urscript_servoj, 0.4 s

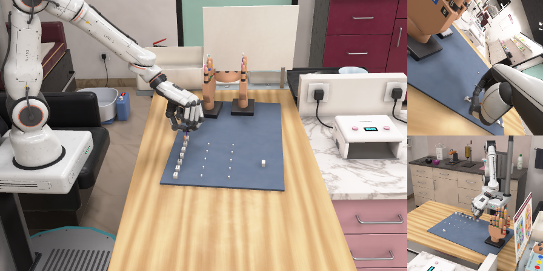R joints -32 6 130 -82 44 78, 542 141 41, 6 -28 -96, 99 -11 10, 0, tips 24 57 154, 27 74 156, 9 64 89, -14 61 79, -31 59 73. Torso joints 434. Base. Camera 724 -1218 823, -8 86 -50, 100 8 -2
servoj([-0.5553, 0.1040, 2.2684, -1.4324, 0.7764, 1.3664])
rq_move(255)
set_thumb([0.024, 0.057, 0.154])
set_index([0.027, 0.074, 0.156])
set_middle([0.009, 0.064, 0.089])
set_ring([-0.014, 0.061, 0.079])
set_little([-0.031, 0.059, 0.073])
set_torso([0.434])
set_base([0.000, 0.000, 0.0000])

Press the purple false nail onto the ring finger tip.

servoj([-0.5545, 0.1014, 2.2676, -1.4252, 0.7778, 1.3553])
set_thumb([0.028, 0.080, 0.140])
set_index([0.032, 0.053, 0.142])
set_middle([0.009, 0.063, 0.089])
set_little([-0.030, 0.059, 0.073])
set_base([0.000, 0.000, 0.0002])
